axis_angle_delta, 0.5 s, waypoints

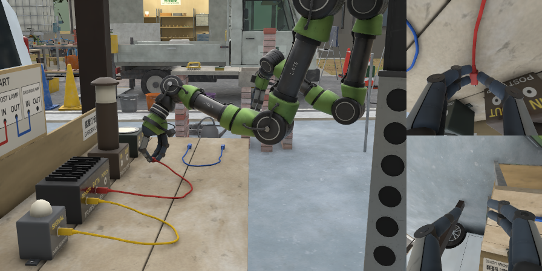R 539 -261 952, 33 -3 -94, -57 79 -22, 46, tips 0 -32 146, 12 31 147, -12 31 147. L 579 342 865, 18 -8 -98, 17 98 -5, 7, tips 0 13 143, 12 -12 146, -12 -12 146. Base. Camera -399 1438 1290, 56 -79 -23, -82 -58 -1

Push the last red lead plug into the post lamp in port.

right position: 0.0 0.0 0.0; gripper: 4.7; thumb: 0.0 0.0 0.0; index: 0.0 0.0 0.0; middle: 0.0 0.0 0.0
left position: 0.3 5.5 2.4; rotation: -0.04 -0.10 0.99 27.3; gripper: 0.0; thumb: 0.0 -1.9 -0.8; index: 0.0 1.6 -0.7; middle: 0.0 1.9 -0.8
base: 0.0 0.0 0.0
